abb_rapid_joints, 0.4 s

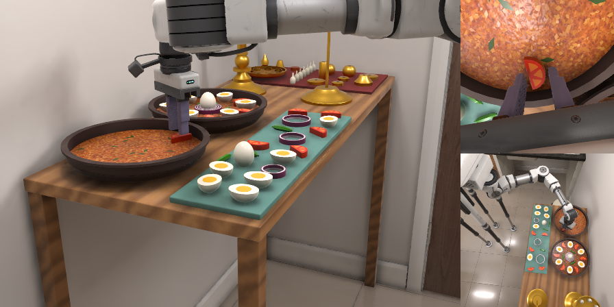R joints -42 88 96 92 -88 -84 61, 787 -42 59, 0 0 -100, 93 -37 0, 31. Torso joints 678. Base. Camera 75 839 411, 52 -78 -35, -84 -54 -2
MoveAbsJ [-41.5,88.3,96.4,92.0,-87.9,-83.6,60.8], vmax, fine, tool0;
g_MoveTo 31.1;
Set_torso [678.2];
Set_base [0.0,0.0,0.0];

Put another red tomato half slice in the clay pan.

MoveAbsJ [-37.1,90.9,93.5,94.9,-90.5,-86.5,62.1], vmax, fine, tool0;
Set_torso [673.6];
Set_base [-0.1,0.0,0.0];
